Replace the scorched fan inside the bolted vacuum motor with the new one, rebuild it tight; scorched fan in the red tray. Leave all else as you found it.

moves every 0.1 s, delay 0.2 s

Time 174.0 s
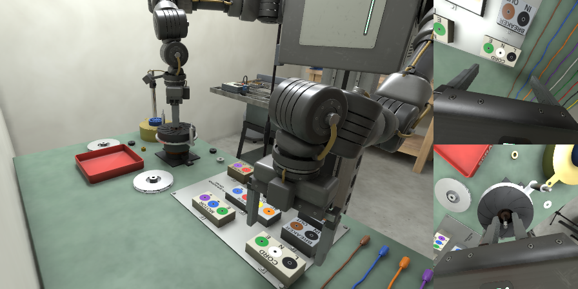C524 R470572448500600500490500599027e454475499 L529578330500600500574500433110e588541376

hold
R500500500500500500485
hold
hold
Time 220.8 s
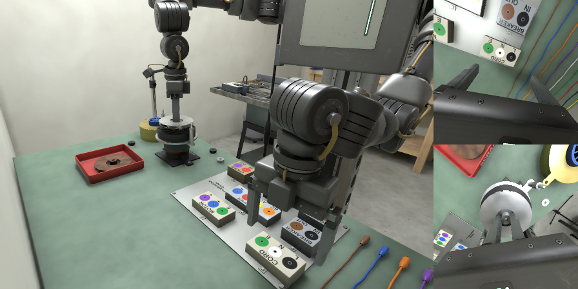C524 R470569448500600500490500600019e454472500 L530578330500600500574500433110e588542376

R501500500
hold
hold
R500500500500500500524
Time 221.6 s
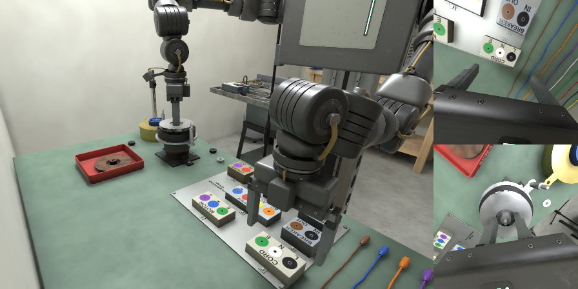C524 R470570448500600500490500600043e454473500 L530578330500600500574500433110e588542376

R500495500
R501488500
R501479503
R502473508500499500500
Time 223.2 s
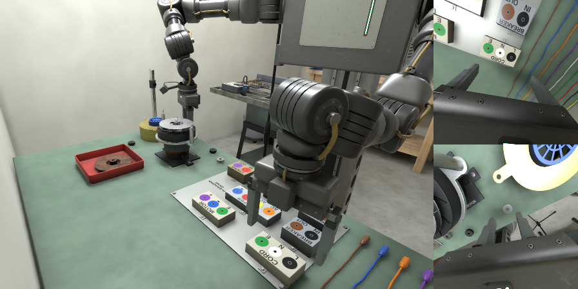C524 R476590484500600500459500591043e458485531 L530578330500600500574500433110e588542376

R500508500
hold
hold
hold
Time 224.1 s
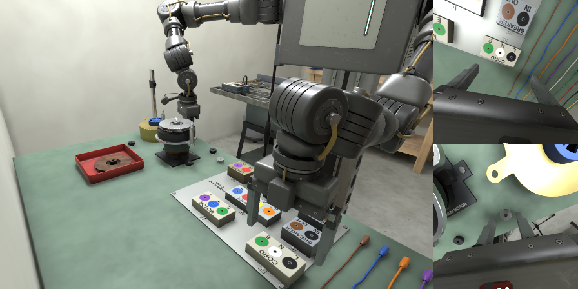C524 R476595484500600500457500590043e458489530 L529578330500600500574500433110e588542376

R500511500
R500507500
hold
hold
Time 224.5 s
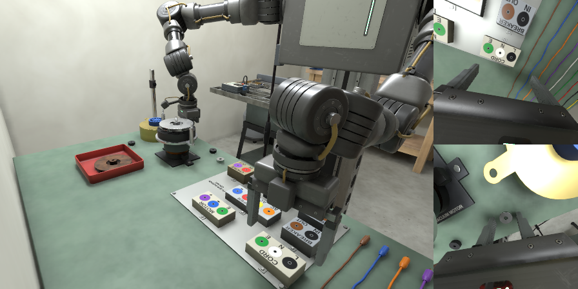C524 R476600484500600500457500590043e458491529 L529578330500600500574500433110e588542376

R501502500500500500496
hold
hold
R500502500500500500496
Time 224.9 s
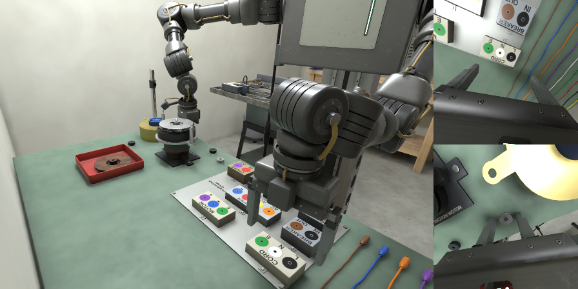C524 R476600484500600500457500590043e458491529 L530578330500600500574500433110e588542376

R500502500500500500496
R500502500500500500496
R500502500500500500496
R500502500500500500496
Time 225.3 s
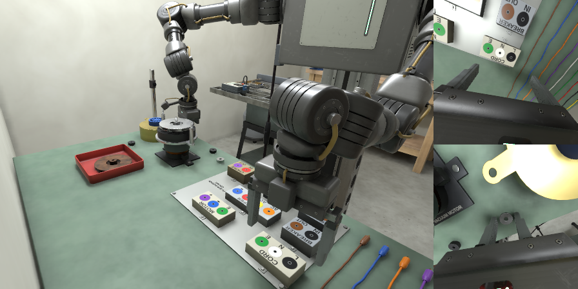C524 R476600484500600500457500590033e458491529 L530578330500600500574500433110e588542376

hold
R500502501500500500496
hold
R500502501500500500496
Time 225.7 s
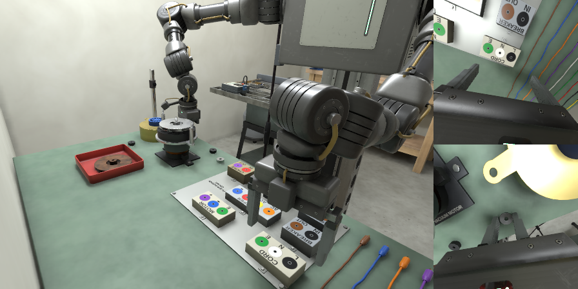C524 R476600484500600500457500590026e458491529 L530578330500600500574500433110e588542376

hold
R500502501500500500496
R500501501
R500497501
R500490500
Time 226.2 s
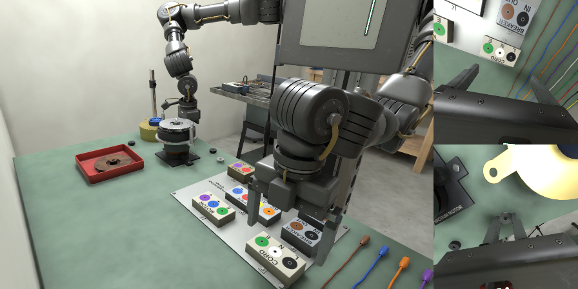C524 R476600484500600500457500590025e458491529 L530578330500600500574500433110e588542376

R500477498
R500464496
R499453489
R497446482
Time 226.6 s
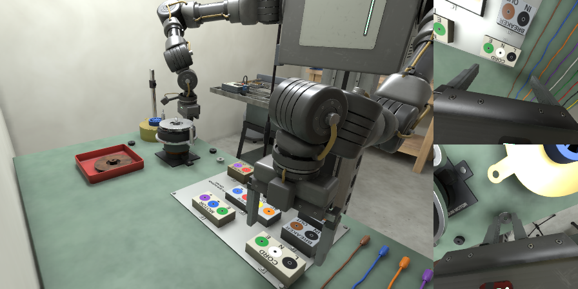C524 R476591484500600500457500590025e458487531 L529578330500600500574500433110e588542376

R495447474
R494450466e493471473
R493457458e492471463
R492465451e494472453
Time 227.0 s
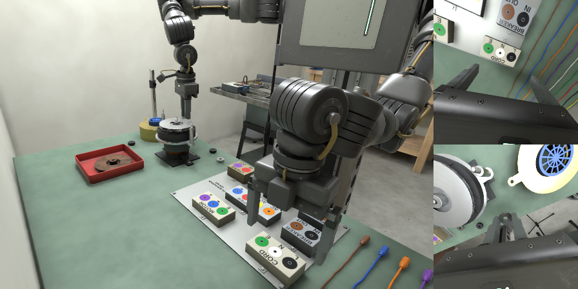C524 R474569473500600500457500590025e456476526 L530578330500600500574500433110e588541376

R492476449e496474451
R492488452e499481453
R494500466e500495466
R497508482
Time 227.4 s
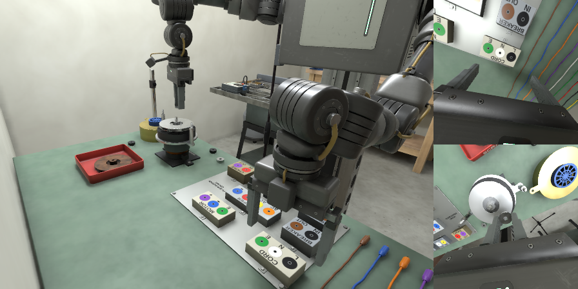C524 R471558453500600500457500590025e455465506 L530578330500600500574500433110e588542376

R499507494
hold
hold
R501500500
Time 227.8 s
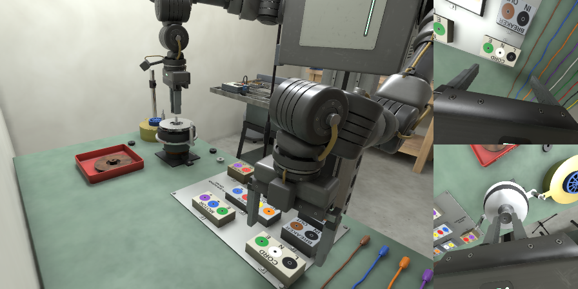C524 R470561448500600500457500590025e455467501 L529578330500600500574500433110e588542376

hold
R500503500
R501506501
R501507501
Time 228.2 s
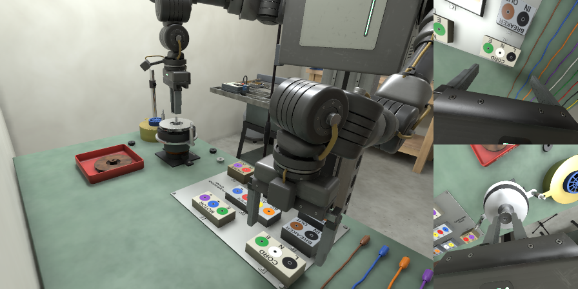C524 R470561448500600500457500590025e455467501 L530578330500600500574500433110e588542376

R501508500
R501509500
R501511500
R500510500
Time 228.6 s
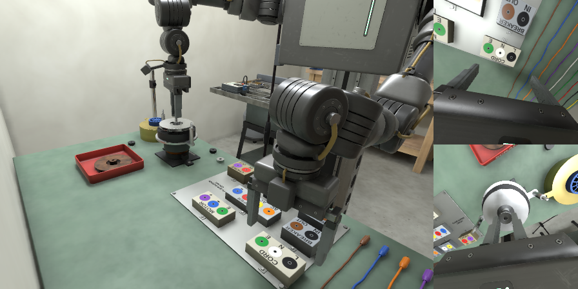C524 R471565448500600500457500590025e454469500 L530578330500600500574500433110e588542376

R500508500
R500505500
hold
hold
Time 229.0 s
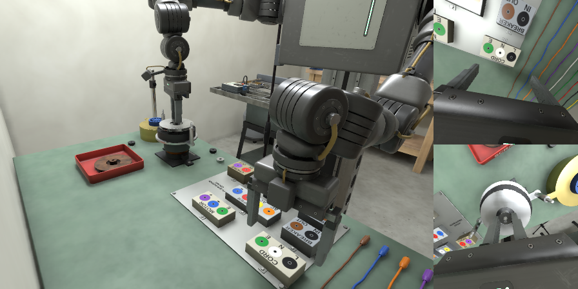C524 R471568448500600500457500590025e454471500 L530578330500600500574500433110e588542376

hold
R500501500500500500517
hold
hold
hold
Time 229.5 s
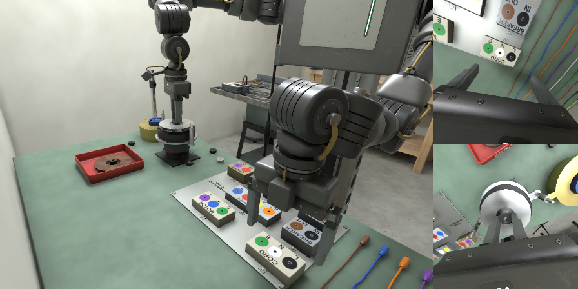C524 R471568448500600500457500590038e454472500 L530578330500600500574500433110e588542376

R501498500
R501493500
R501487499500499500500
R507480498500497500500
